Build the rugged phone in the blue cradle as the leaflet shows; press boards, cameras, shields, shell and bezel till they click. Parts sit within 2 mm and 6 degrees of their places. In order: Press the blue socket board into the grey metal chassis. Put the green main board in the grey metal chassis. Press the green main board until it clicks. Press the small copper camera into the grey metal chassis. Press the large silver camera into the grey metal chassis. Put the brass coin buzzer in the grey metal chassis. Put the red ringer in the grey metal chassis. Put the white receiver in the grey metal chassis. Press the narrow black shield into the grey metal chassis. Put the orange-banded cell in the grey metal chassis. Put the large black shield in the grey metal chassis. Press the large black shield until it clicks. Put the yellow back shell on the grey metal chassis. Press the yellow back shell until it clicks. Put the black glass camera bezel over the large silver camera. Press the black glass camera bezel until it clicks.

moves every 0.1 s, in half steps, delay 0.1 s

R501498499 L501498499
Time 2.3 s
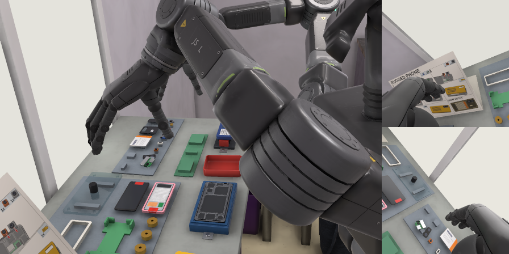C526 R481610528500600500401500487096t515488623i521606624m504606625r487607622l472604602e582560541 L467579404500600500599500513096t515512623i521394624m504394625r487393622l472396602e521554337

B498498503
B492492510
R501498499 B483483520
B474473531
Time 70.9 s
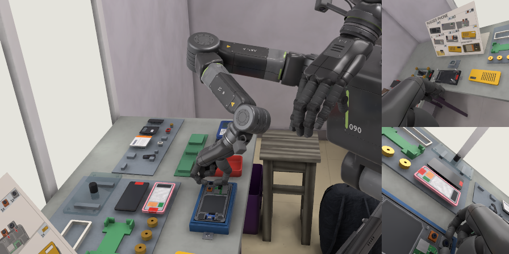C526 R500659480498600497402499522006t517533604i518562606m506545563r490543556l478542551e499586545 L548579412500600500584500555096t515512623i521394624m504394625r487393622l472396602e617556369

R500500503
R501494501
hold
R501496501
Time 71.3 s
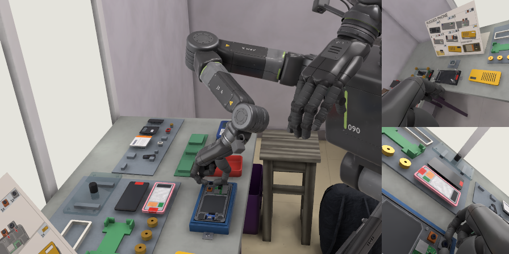C526 R500658480500600498402500521006t517532606i518561608m506545563r490543556l478542551e499585545 L547579412500600500584500555096t515512623i521394624m504394625r487393622l472396602e617556369

hold
hold
hold
R503494500
R503492500
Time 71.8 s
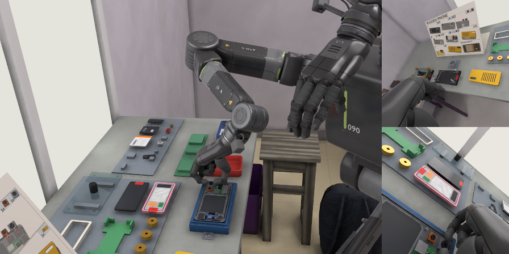C526 R500658480500600498402501521006t517532607i518560608m506545563r490543556l478542551e499585545 L547579412500600500584500555096t515512623i521394624m504394625r487393622l472396602e617556369

R503490500t502513493
hold
R501496501
hold
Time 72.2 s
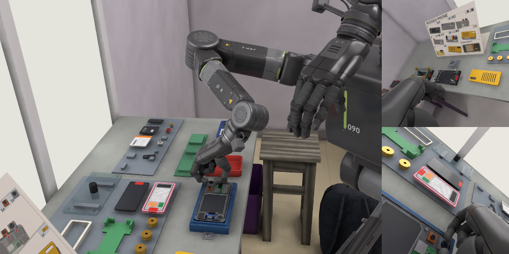C526 R500657480500600499402501521006t517532607i518560608m506545563r490543556l478542551e500584545 L547579412500600500584500555096t515512623i521394624m504394625r487393622l472396602e617556369

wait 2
R503502500500502500500
R501506499500502503500t501510495i502490495
Rt501504498i501496498
Rt500499500i500501500
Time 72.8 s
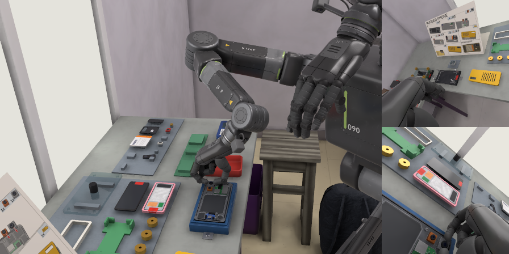C526 R499658480499600499402500522006t517532607i518560608m506545563r490543556l478542551e499585545 L547579412500600500584500555096t515512623i521394624m504394625r487393622l472396602e617556369

R501498501t500498500
Rt500497500i499502500
Rt500498500i499503500m500499502r500499502l500499501
Rt501500500m500499506l500498503
hold
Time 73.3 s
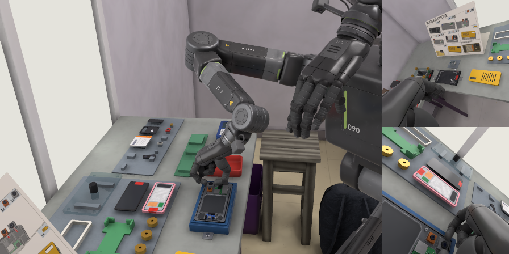C526 R499658480499600499403499522009t517529607i518563608m506544564r490542557l478542552e499585545 L547579412500600500584500555096t515512623i521394624m504394625r487393622l472396602e617556369

Rt500501500r500500502l501499503
R503490500
R501480501t500501500r500500502
R500464506500492500500m500500502r500500502l500500502
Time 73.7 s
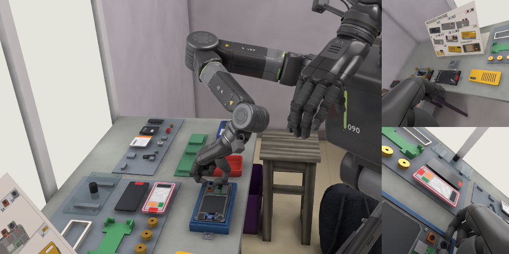C526 R499658480499600499402499522008t517530607i518564608m506544569r490542560l478540555e499585545 L547579412500600500584500555096t515512623i521394624m504394625r487393622l472396602e617556369

R498456517500482500500i500499500m500500504r500500503l500499502
R490450540500468500500m500500504l501499503
R483454566500462500500r500500502
R474466590500458500500m500500502r500500502
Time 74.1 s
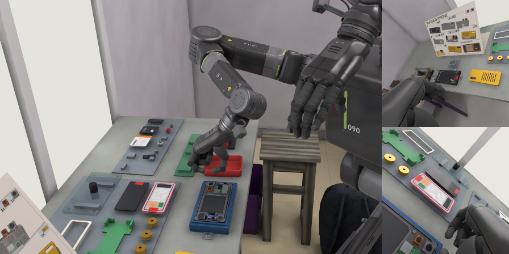C526 R498650484499600499400500509007t517531607i518563608m506543572r490542563l479539558e502583554 L547579412500600500584500555096t515512623i521394624m504394625r487393622l472396602e617556369

R469482605501456501500l500500501
R468492612501456501500r500500502l500500501
R467496613501456501500r500499501
R467498613501456501500r500499501e645610611
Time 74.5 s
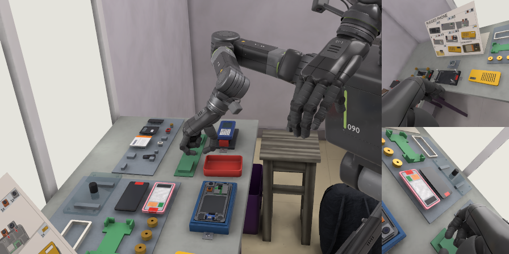C526 R492647503500600499402500481007t517531607i518563608m506543574r490542565l479539559e519594584 L547579412500600500584500555096t515512623i521394624m504394625r487393622l472396602e617556369

R467498613501456501500r500499501e638606581
R468500612501456501500e623594553
R468498612501456501500e602574531
R466498610501456501500e580554519
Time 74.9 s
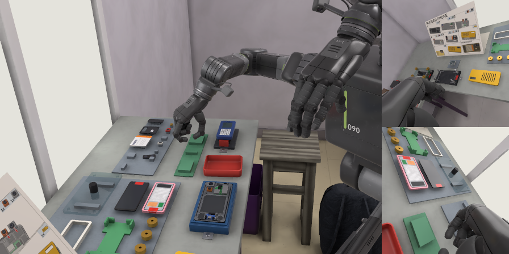C526 R486647524500600499411499455007t517531607i518563608m506543574r490540566l479539559e545614601 L547579412500600500584500555096t515512623i521394624m504394625r487393622l472396602e617556369

R465498612501456501500e554534509
R465500612503456500500e536524506
R466498610501456501500e516514501
R466496608501456501500e501508499
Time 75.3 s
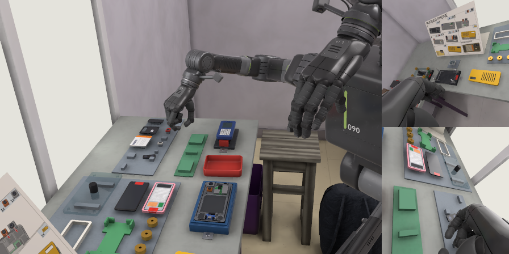C526 R479647545500600499426499432007t517531607i518563608m506543574r490540566l479539559e557622604 L547579412500600500584500555096t515512623i521394624m504394625r487393622l472396602e617556369

R466500610501456501500e487500496
R466502610503456500500e474488495
R466508608503456500500e464478494
R470518595503456500500e456474492
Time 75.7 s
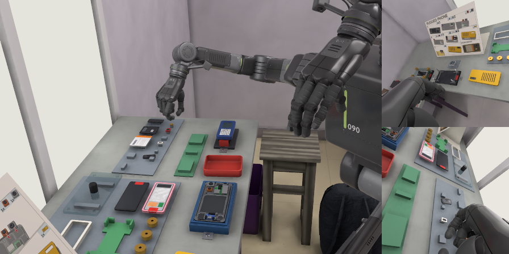C526 R473647566500600499448499415007t517531607i518563608m506543574r490540566l479539559e555622603 L547579412500600500584500555096t515512623i521394624m504394625r487393622l472396602e617556369

R475528577501456501500
R484534550503462503500
R493532526503472503500
R499520507503484500500
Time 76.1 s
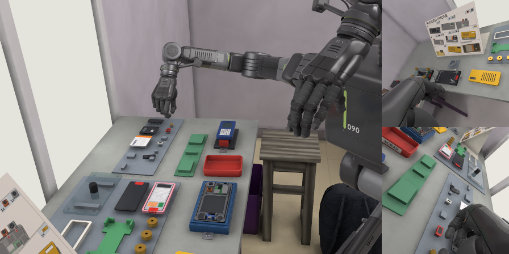C526 R468652580500600499472499404007t517531607i518563608m506543574r490540566l479539559e548617602 L547579412500600500584500555096t515512623i521394624m504394625r487393622l472396602e618556369

hold
hold
hold
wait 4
R500514497
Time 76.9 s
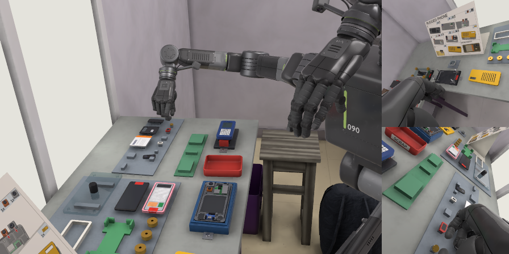C526 R468654580500600500477500403007t517531607i518563608m506543574r490540566l479539559e546616601 L547579412500600500584500555096t515512623i521394624m504394625r487393622l472396602e618556369

R500526497
R501534499
R501526499
R501518499
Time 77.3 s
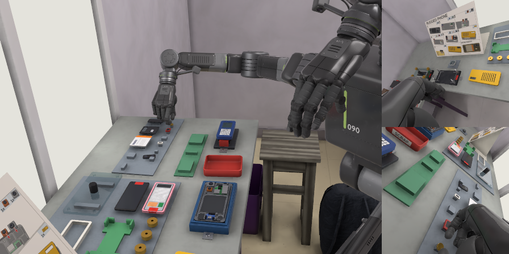C526 R468659580500600500477500403007t517531607i518563608m506543574r490540566l479539559e546616601 L547579412500600500584500555096t515512623i521394624m504394625r487393622l472396602e618556369

R500508497
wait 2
R501498499
Rt500505500i501494500
hold
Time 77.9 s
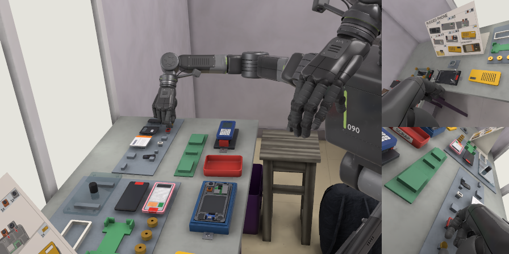C526 R468661580500600500477500403007t517531607i518563608m506543574r490540566l479539559e546617601 L547579412500600500584500555096t515512623i521394624m504394625r487393622l472396602e618556369

Ri501494499
Ri500494499
Rt500497499i500498499
Rt501500498i501497498m500500499r500500499l500500499
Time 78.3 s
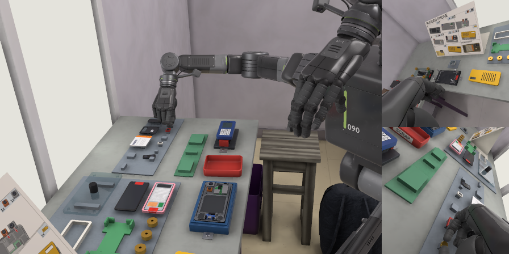C526 R468661580500600500477500403000t517535607i518557608m506543574r490540566l479539559e546617602 L547579412500600500584500555096t515512623i521394624m504394625r487393622l472396602e618556369

Rt501504497i501496497m500500497r500500497l500500497
Rt501505497i501495497l501500497
R501492499t500506497i501494497m500500497r500500497
R501486499t500506497i501493497m500500497r500500497l501501497
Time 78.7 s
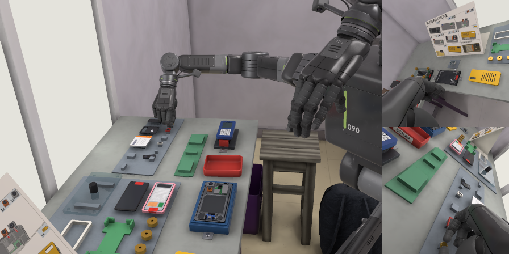C526 R468661580500600500477500403001t518534606i519556608m506543571r490540563l479539557e546617602 L547579412500600500584500555096t515512623i521394624m504394625r487393622l472396602e618556369

R501474499m500500497
R501462499m500500497r500500497
R501462499m500500497r500500497l500500498
R501476499
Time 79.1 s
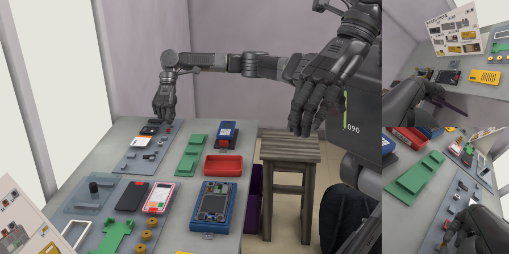C526 R468658580500600500477500403001t518534606i519556608m507544568r490540560l479540554e546616602 L547579412500600500584500555096t515512623i521394624m504394625r487393622l472396602e618556369

R501490499500498500500m500500497r500501497l500501498
hold
hold
R502480491m500501498r499501499l500501499
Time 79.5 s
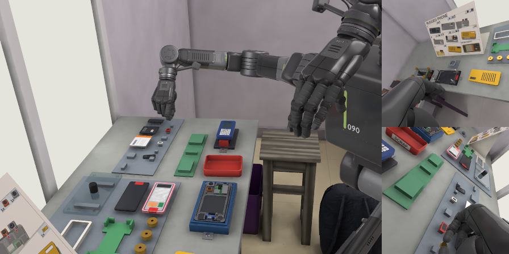C526 R468655580500600500477500403001t518534606i519556608m507544565r490541557l479541552e546616601 L547579412500600500584500555096t515512623i521394624m504394625r487393622l472396602e618556369

R506462481
R512450457e503506500
R518454430r500502499e506510500
R524466406e507510501
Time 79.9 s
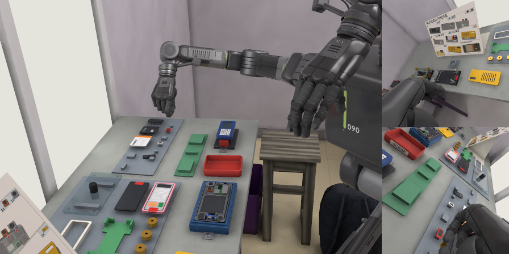C526 R469650577500600500477500403001t518534606i519556608m507545563r490542556l478542551e546615602 L547579412500600500584500555096t515512623i521394624m504394625r487393622l472396602e617556369

R528478390e507508501
R532492383
R530496381
R530500381
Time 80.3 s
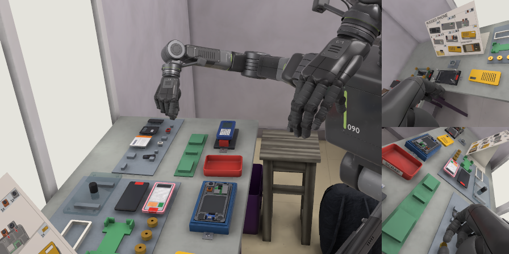C526 R474645558500600500477500403001t518534606i519556608m507545563r490543556l478542551e547617602 L547579412500600500584500555096t515512623i521394624m504394625r487393622l472396602e617556369

R530498381
R530498381e477484492
R530498381e465478487
R530496381499498501500
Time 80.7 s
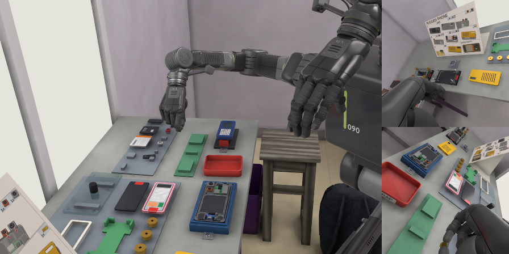C526 R480645536500600501477501403001t518534606i519556608m507545563r490543556l478542551e544614601 L547579412500600500584500555096t515512623i521394624m504394625r487393622l472396602e617556369

R532498380
R530498381
R532498383
R532498383
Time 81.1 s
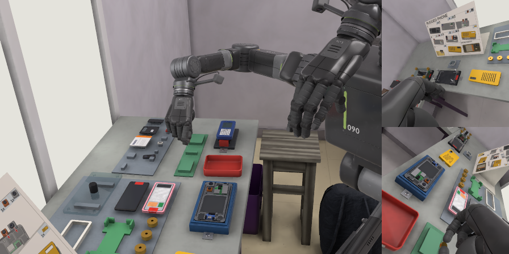C526 R485645514500600501478501402001t518534606i519556608m507545563r490543556l478542551e536607597 L547579412500600500584500555096t515512623i521394624m504394625r487393622l472396602e617556369

R532498383e431442448
R530498381e429436435
R530498381e430430428
R531498384
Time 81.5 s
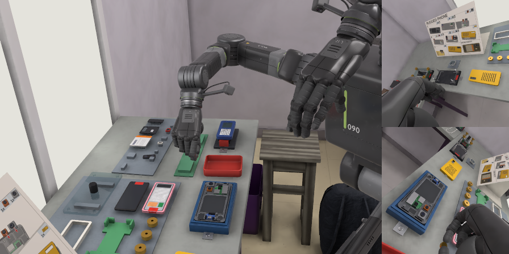C526 R491645492500600501478500402001t518534606i519556608m507545563r490543556l478542551e523596588 L547579412500600500584500555096t515512623i521394624m504394625r487393622l472396602e617556369

R532498383
R532496383
R532498383e446448388
R531504384e453456383
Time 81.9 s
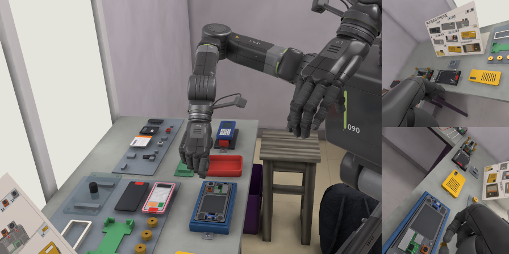C526 R496645470500600501478501402001t518534606i519556608m507545563r490543556l478542551e510585570 L547579412500600500584500555096t515512623i521394624m504394625r487393622l472396602e617556369

R529514388499498501500e461464383
R527534405
R521548430
R512550460
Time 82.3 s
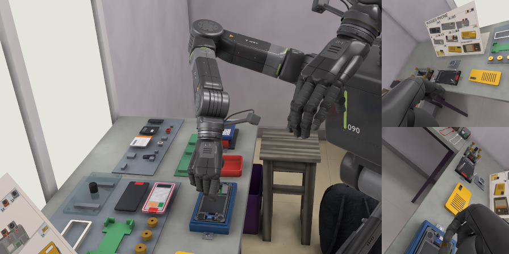C526 R502648449499600501479501402001t518534606i519556608m507545563r490543556l478542551e502578548 L547579412500600500584500555096t515512623i521394624m504394625r487393622l472396602e617556369

R506538481
R501522496
hold
hold
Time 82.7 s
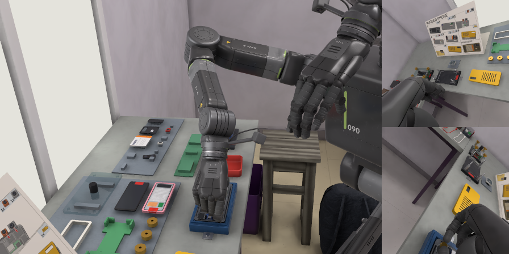C526 R503656444499600500479500402001t518534606i519556608m507545563r490543556l478542551e500581541 L547579412500600500584500555096t515512623i521394624m504394625r487393622l472396602e617556369

hold
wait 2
R503498503
R502498504
hold
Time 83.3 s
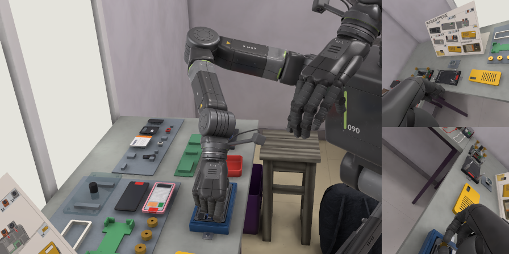C526 R503657444499600500479500402001t518534606i519556608m507545563r490543556l478542551e499581541 L547579412500600500584500555096t515512623i521394624m504394625r487393622l472396602e617556369

Rt499505497i501492495
hold
hold
R504498501
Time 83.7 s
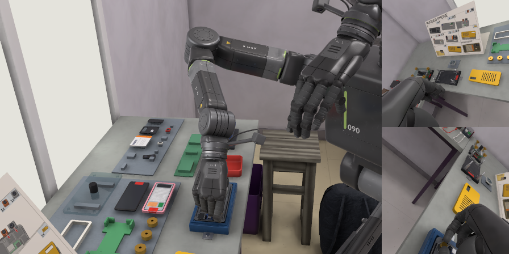C526 R503657444499600500479500402001t517534607i518556608m507545563r490543556l478542551e500581541 L547579412500600500584500555096t515512623i521394624m504394625r487393622l472396602e617556369

Rt500503498i501494496
R504500501t500502499i501496497m500500501r500499501l500500501
R501504501m500500502r500499502l500499502
R501506501i501496498m500500503r500499503
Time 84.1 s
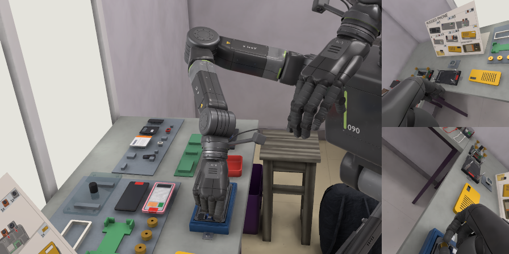C526 R503657444499600500479500402001t517534607i519556608m507545563r490543556l478542551e500581542 L547579412500600500584500555096t515512623i521394624m504394625r487393622l472396602e617556369

R501504501t500502499i500497499m500500502r500500501
Rt500501500i500499500m500500499r500500499l500501499
Rt500499500i500501500
R503498500t500498500i500502500
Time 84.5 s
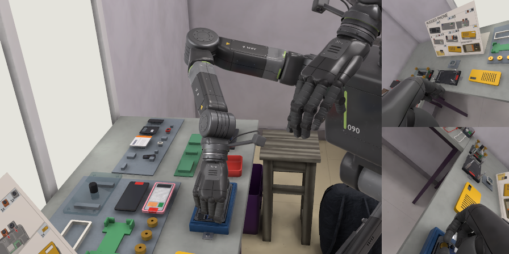C526 R503658445499600500479500402001t516534607i519555608m507544565r490542558l478541553e499582541 L547579412500600500584500555096t515512623i521394624m504394625r487393622l472396602e617556369

Rt500498500i500503500
Ri499505500m500499504r500499502l500500501
Rt501500500m500499507r500497504l501498505
Rt501501499m500499507r500499506l501499503
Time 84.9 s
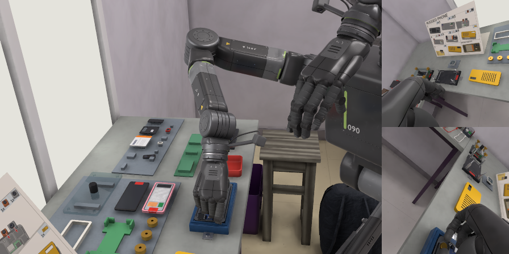C526 R503658444499600500479500402005t516532607i519558608m507544564r490542557l478542552e499582541 L547579412500600500584500555096t515512623i521394624m504394625r487393622l472396602e617556369

Rm500500506l501498505
R501490501m500500502r500499503l501499504
R501480501m500500502r500500502
R500466500m500500502r500500502l500500502
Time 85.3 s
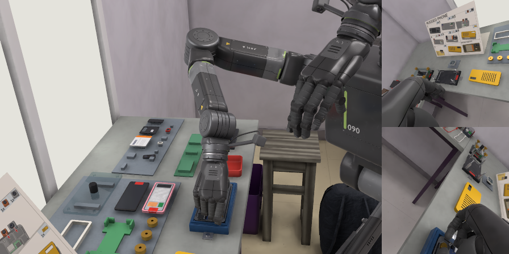C526 R503658445499600500479500402005t517532606i518561608m507543572r490540563l479539557e499582541 L547579412500600500584500555096t515512623i521394624m504394625r487393622l472396602e617556369

R503460500r500500502l500500501
R503470500r500500502e506482503
hold
hold
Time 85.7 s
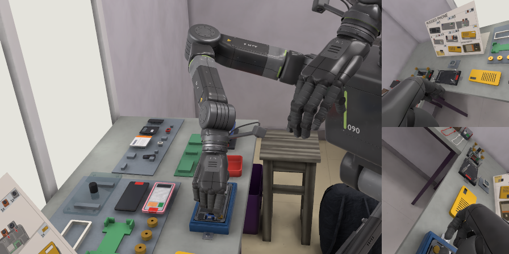C526 R503652444499600500479500402005t517532606i518561608m507543574r490540565l479539559e500579543 L547579412500600500584500555096t515512623i521394624m504394625r487393622l472396602e617556369

hold
R498484511t500494501i499506500
R494470527
R485464554t500495500
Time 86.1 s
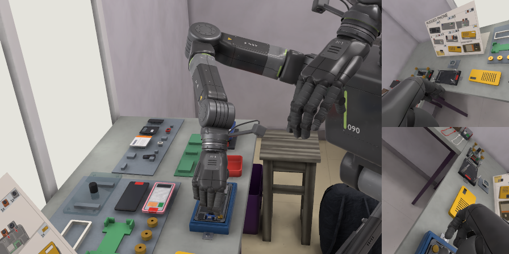C526 R503650445499600500479500402009t517530607i518564608m507543574r490540566l479539559e501578543 L547579412500600500584500555096t515512623i521394624m504394625r487393622l472396602e617556369

R479472579
R472484599e533522603
R468492609e541530611
R467496613
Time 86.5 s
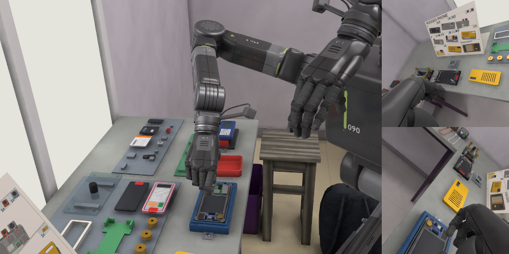C526 R498646460499600500479500402014t517527606i517567608m507543574r490540566l479539559e505580558 L547579412500600500584500555096t515512623i521394624m504394625r487393622l472396602e617556369

R468498615501500499500
R468498615
R467498613
R467498613
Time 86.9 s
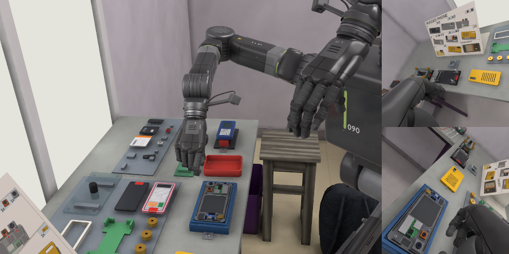C526 R492646482500600500479500402014t517527606i517567608m507543574r490540566l479539559e515589578 L547579412500600500584500555096t515512623i521394624m504394625r487393622l472396602e617556369

R468498615
R469498613
R467498613
R468498612
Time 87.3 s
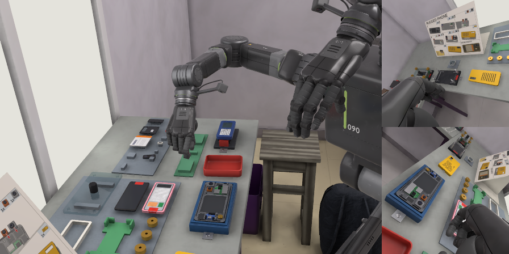C526 R485646503500600500479499402014t517527606i517567608m507543574r490540566l479539559e527600592 L547579412500600500584500555096t515512623i521394624m504394625r487393622l472396602e617556369

R468498612501502499500
R468498612
R467498613
R468498612e533526514
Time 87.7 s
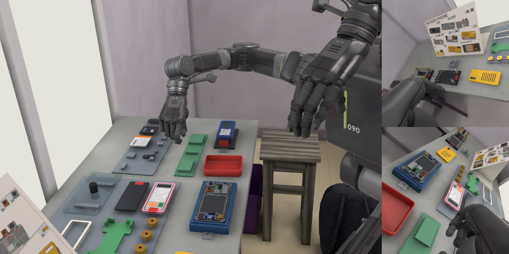C526 R479646525500600499478500402014t517527606i517567608m507543574r490540566l479539559e538608598 L547579412500600500584500555096t515512623i521394624m504394625r487393622l472396602e617556369

R465498612e526524510
R465498612e514516505
R465500612e510506504
R468502612e504504501
